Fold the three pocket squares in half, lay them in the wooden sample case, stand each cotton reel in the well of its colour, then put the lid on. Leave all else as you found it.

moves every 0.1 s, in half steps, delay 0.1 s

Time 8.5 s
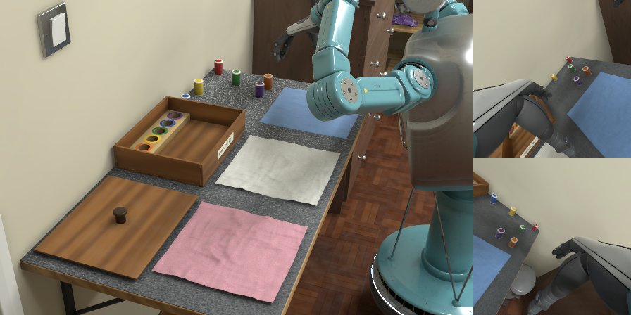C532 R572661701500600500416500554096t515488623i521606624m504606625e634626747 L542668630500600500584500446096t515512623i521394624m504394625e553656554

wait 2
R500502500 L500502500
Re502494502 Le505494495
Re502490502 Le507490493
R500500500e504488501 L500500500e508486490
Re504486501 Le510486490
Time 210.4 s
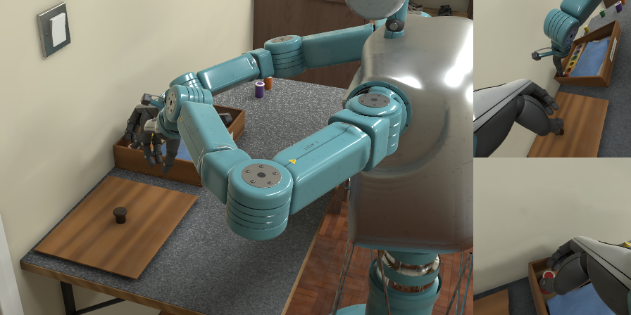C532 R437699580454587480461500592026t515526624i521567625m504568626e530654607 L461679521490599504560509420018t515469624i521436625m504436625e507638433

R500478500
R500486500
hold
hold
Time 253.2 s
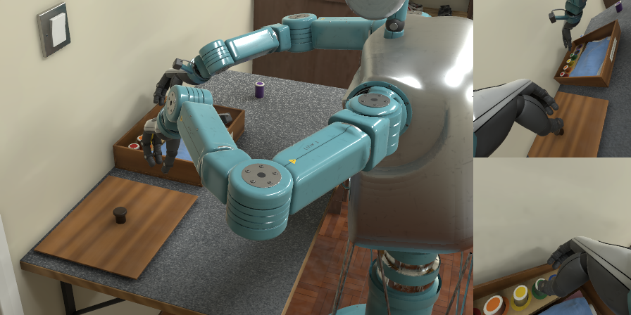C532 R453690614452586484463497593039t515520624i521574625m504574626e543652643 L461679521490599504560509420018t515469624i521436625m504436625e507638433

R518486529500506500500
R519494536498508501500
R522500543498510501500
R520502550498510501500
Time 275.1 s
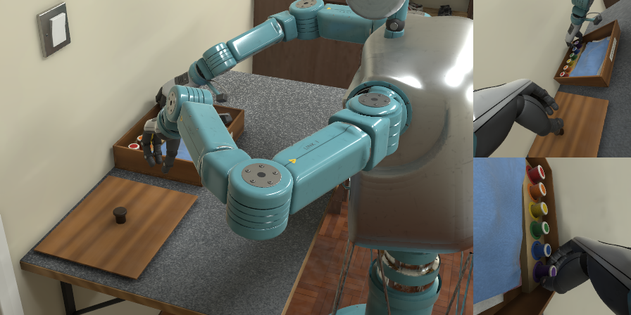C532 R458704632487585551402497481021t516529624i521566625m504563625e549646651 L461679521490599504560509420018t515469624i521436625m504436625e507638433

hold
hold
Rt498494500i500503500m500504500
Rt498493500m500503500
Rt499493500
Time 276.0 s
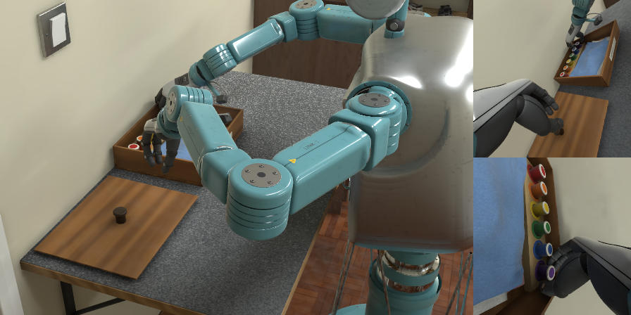C532 R459704632487585551402497481033t514521624i522570625m504567625e549647651 L461679521490599504560509420018t515469624i521436625m504436625e507638433

Rm500500501
Rm500497501
hold
Rm500498500
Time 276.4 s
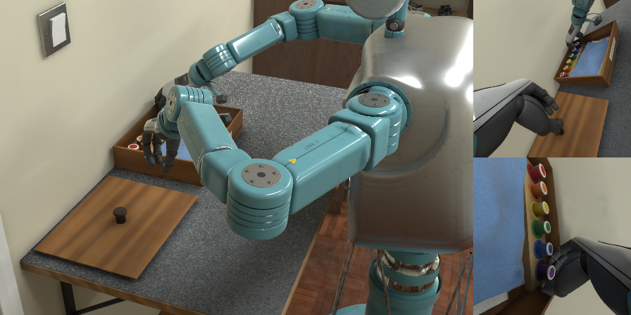C532 R458704632487585551402497481031t514522624i522570625m504567626e549646651 L461679521490599504560509420018t515469624i521436625m504436625e507638433

Rm500499499
hold
R502490499m500500499
R502480499m500500499
R502476499
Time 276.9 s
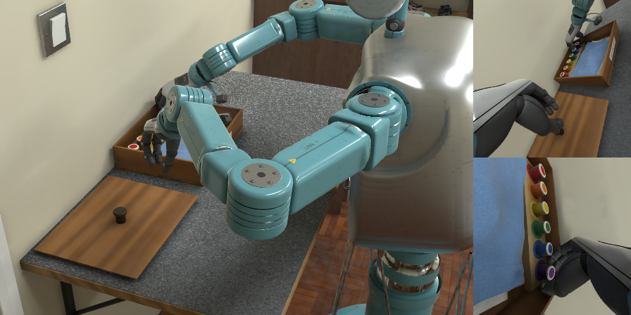C532 R459703632487585551402497481031t514522624i522570625m504566625e549645651 L461679521490599504560509420018t515469624i521436625m504436625e507638433

R501476497
R501476497m500500501e501482504
R501476497e501480504
R501476497
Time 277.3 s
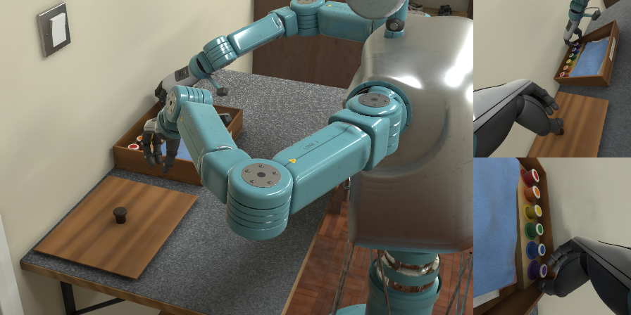C532 R459697632487585551402497481031t514522624i522570625m504566625e549642652 L461679521490599504560509420018t515469624i521436625m504436625e507638433

R501478497
R500486500
R500496500
hold
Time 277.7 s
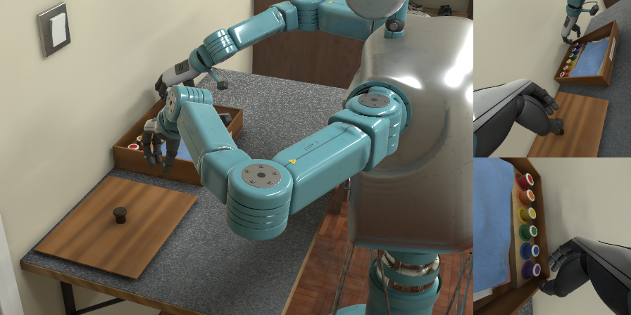C532 R459694632487585551402497481031t514522624i522570625m504566626e549641652 L461679521490599504560509420018t515469624i521436625m504436625e507638433

hold
R510488503498500501500t501496500i500505500m500509500
R522474506494500500500t501492500i500509500m500513500
R530464511491498499500
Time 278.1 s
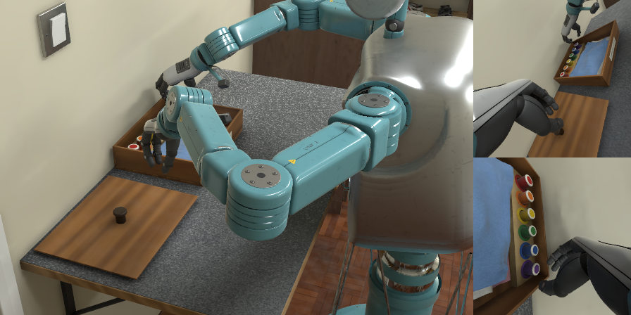C532 R461691632487586549402496481040t515519624i522575625m504573626e551640654 L461679521490599504560509420018t515469624i521436625m504436625e507638433

R533464513491498499500
R536468514491500499500
R542474518488500498500
R548480522488498498500
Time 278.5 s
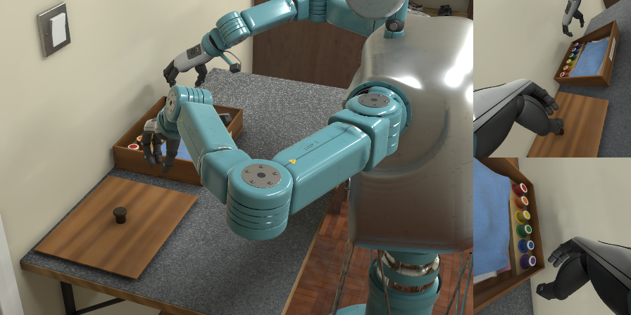C532 R469685635487589543402495480049t515515624i522579625m504579626e559637661 L461679521490599504560509420018t515469624i521436625m504436625e507638433

R550482523487498499500
R553484524486498497500e559488534
R556484527486498497500e565488534
R560484530486498497500e568492531
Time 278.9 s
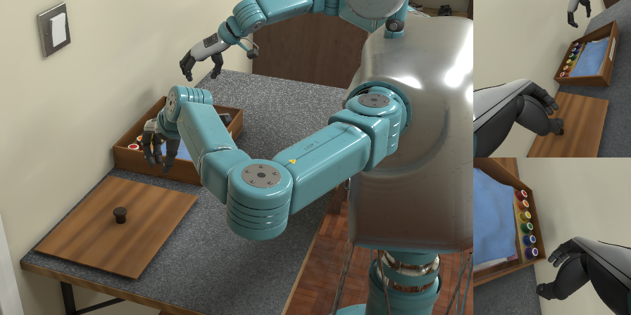C532 R482681641487594533402494479050t515514624i522579625m504579626e572635668 L461679521490599504560509420018t515469624i521436625m504436625e507638433

R560486530484500498500
R558486533484500498500
R561490534484498498500
R562492535484498498500
